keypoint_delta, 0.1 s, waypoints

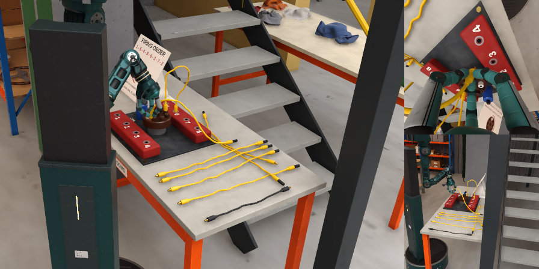R -151 920 1758, 10 98 17, -84 -1 54, 10, tips 0 -15 151, 10 6 151, -12 7 151. Base. Camera 1952, 3 50 87, 100 -6 0

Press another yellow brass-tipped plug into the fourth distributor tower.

R499499525514498503506499510t500524485i474483479m527480477 B500500500
